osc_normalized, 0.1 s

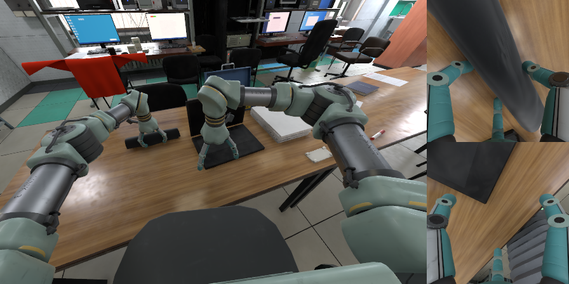R 457 -50 888, 0 0 -100, -96 -26 0, 142, tips 0 -82 146, 71 41 147, -71 41 147. L 685 248 773, 10 2 -99, 96 26 10, 90, tips 0 53 147, 46 -26 146, -46 -27 146. Base. Head -6 45. Camera 108 -8 1303, 70 -7 -71, -10 -99 0

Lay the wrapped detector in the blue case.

[0.000, 0.000, 0.000, 0.000, 0.000, 0.000, -1.00, 0.000, 0.000, 0.000, 0.000, 0.000, 0.000, 0.000, 0.000, 0.000, 0.005, 0.002, -0.007, 0.000, 0.000, 0.000, -0.14, 0.000, 0.000, 0.000, 0.000, 0.000, 0.000, 0.006, 0.004, -0.003, 0.000, 0.000, 0.000, 0.000, 0.000]
